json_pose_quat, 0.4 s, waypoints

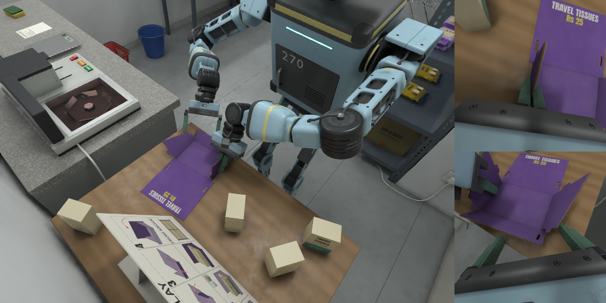R 460 -155 904, 59 43 -68, 67 -73 12, 110. L 513 6 898, 50 10 -86, 21 -98 1, 2. Base. Camera 863 370 1644, -45 -42 -79, -72 70 3
{"right": {"position": [0.460, -0.155, 0.904], "rotation": [0.094, -0.846, -0.355, -0.387], "gripper": 0.110}, "left": {"position": [0.513, 0.006, 0.898], "rotation": [0.022, -0.959, -0.103, -0.261], "gripper": 0.002}, "base": [0.000, 0.000, 0.000]}

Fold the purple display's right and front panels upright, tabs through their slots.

{"right": {"position": [0.470, -0.136, 0.909], "rotation": [0.107, -0.852, -0.341, -0.383]}, "left": {"position": [0.511, 0.008, 0.890], "rotation": [0.025, -0.961, -0.098, -0.258], "gripper": 0.000}, "base": [0.000, -0.001, 0.000]}
